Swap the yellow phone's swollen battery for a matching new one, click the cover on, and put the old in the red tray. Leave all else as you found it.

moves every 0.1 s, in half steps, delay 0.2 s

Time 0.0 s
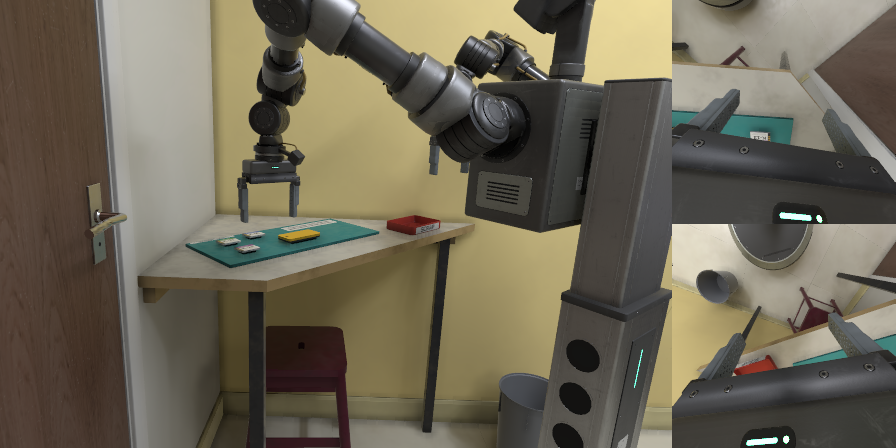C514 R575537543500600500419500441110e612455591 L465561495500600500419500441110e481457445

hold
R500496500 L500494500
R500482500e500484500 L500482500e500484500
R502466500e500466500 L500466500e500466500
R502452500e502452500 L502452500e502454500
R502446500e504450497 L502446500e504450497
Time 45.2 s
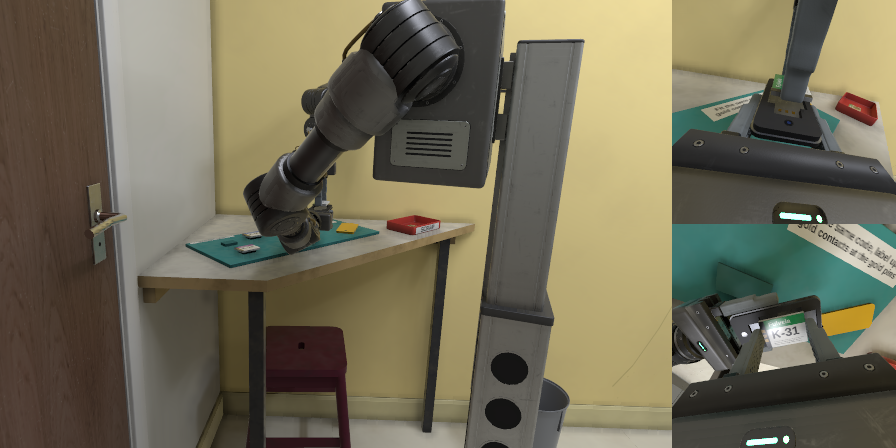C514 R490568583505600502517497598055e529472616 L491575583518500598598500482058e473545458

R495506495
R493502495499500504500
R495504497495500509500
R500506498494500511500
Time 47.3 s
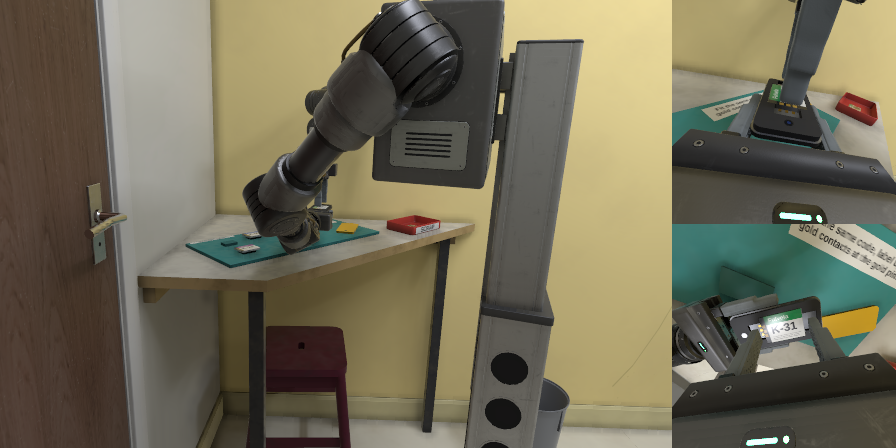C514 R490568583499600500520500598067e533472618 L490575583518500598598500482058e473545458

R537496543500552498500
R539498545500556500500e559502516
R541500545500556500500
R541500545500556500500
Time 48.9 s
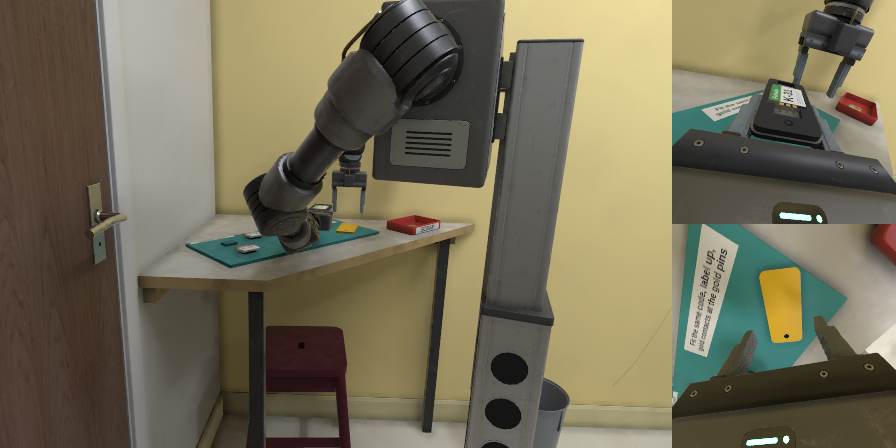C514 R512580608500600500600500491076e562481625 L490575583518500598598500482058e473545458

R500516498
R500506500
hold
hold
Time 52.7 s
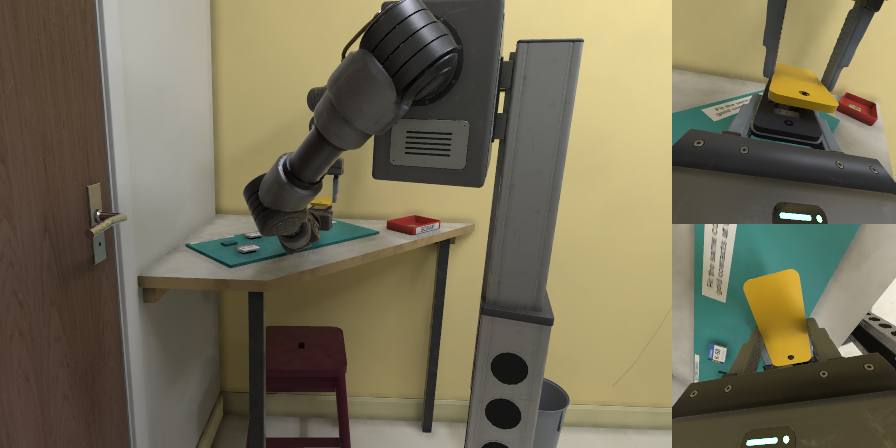C514 R491567582500600500598500482057e533475618 L490575583518500598598500482058e473545458

hold
hold
hold
R498502498501500496500
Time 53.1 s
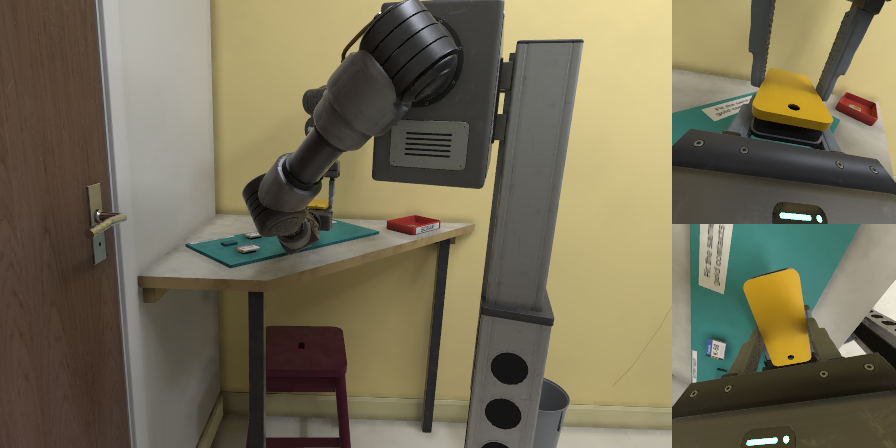C514 R490568580500600500598500482057e530475617 L490575583518500598598500482058e473545458

R498504498503500490500
R498510498
R500512500501500496500
R505508503
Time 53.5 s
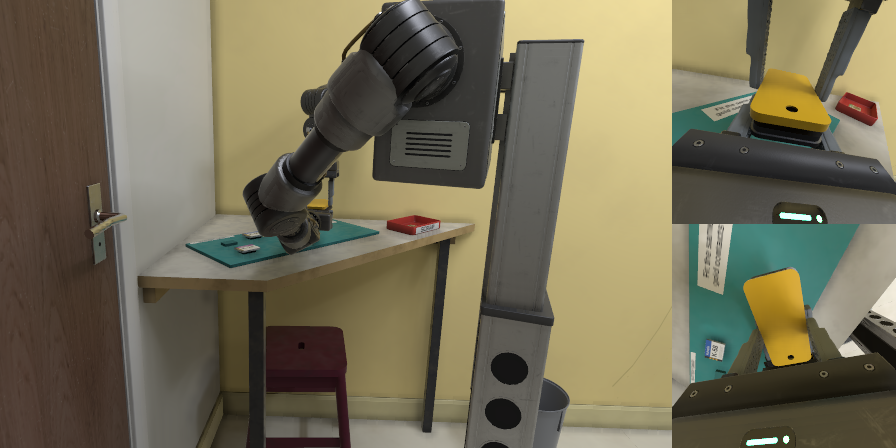C514 R489568579503600500598497482057e528475616 L490575583518500598598500482058e473545458

R509504505
R508504503501500504500
R504506501499500506500
R500506500499500506500
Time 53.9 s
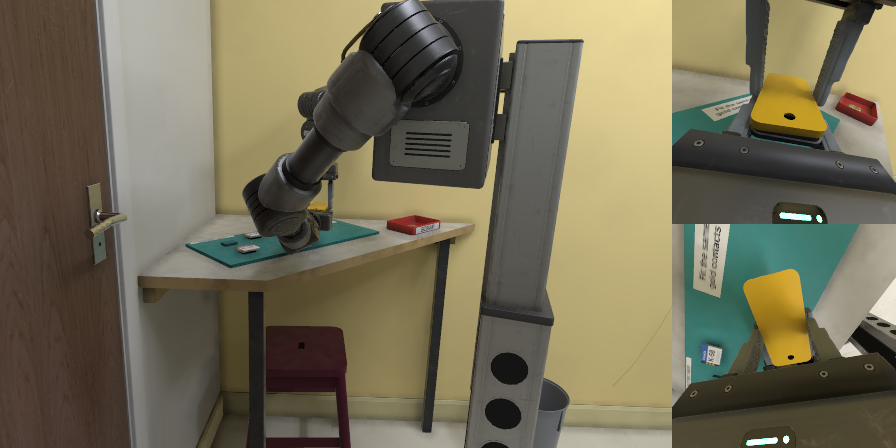C514 R490570580505600501598495482057e527476616 L490575583518500598598500482058e473545458

R498506498499500504500
R498504498
R500502498500500502500
hold
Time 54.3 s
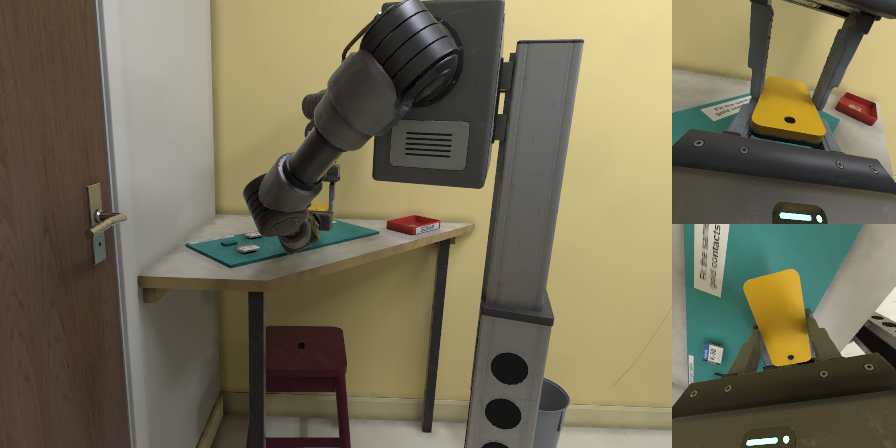C514 R490571580501600500598499482057e530477617 L490575583518500598598500482058e473545458

hold
hold
R500506500
R500512500
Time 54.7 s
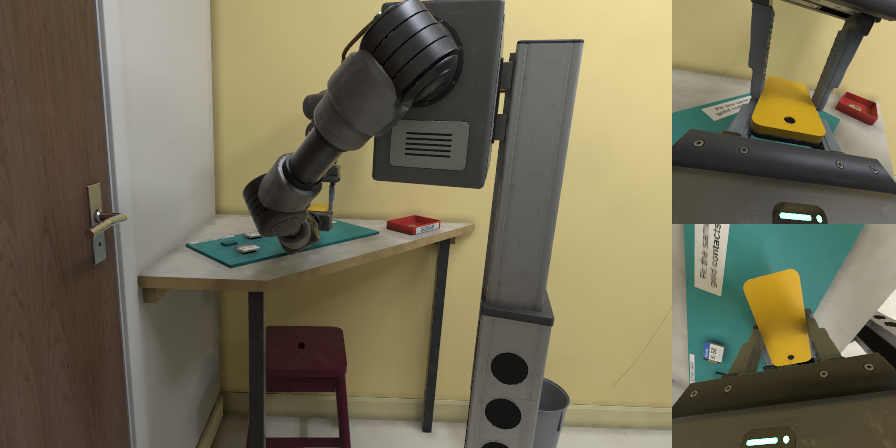C514 R490571580500600500598500482057e530477617 L490575583518500598598500482058e473545458

R500516500
R502518500 L502494500502500500500
R502518500 L502490500
R502518500
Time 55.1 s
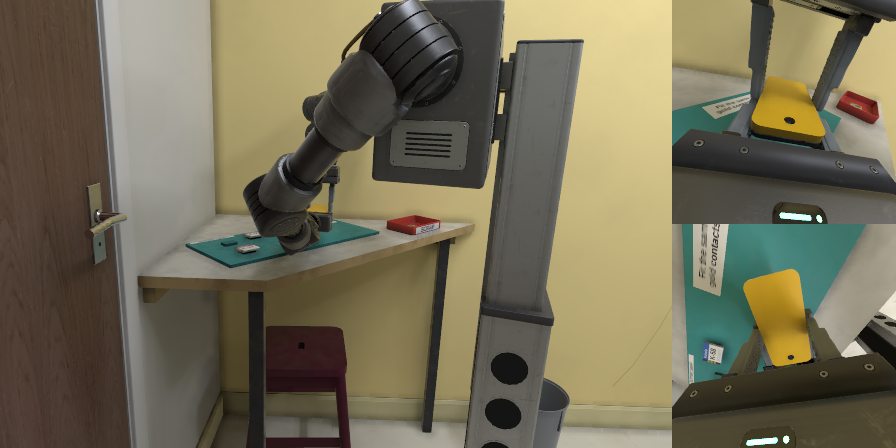C514 R489572580500600499598500482057e530478617 L490576583517501598598500483058e473545458

hold
R502514502
R502506502
R502496502
R502490500
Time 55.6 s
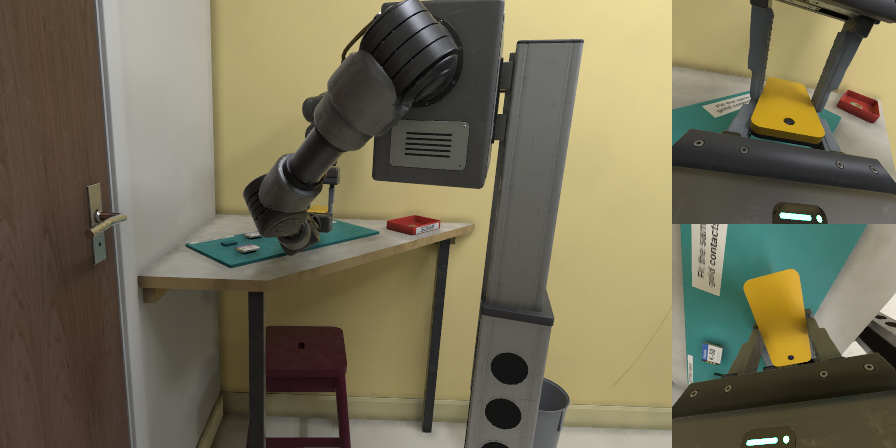C514 R489573580500600499598500482057e530479617 L490576583517501598598500483058e473546458

R500488498
R500492498
hold
hold
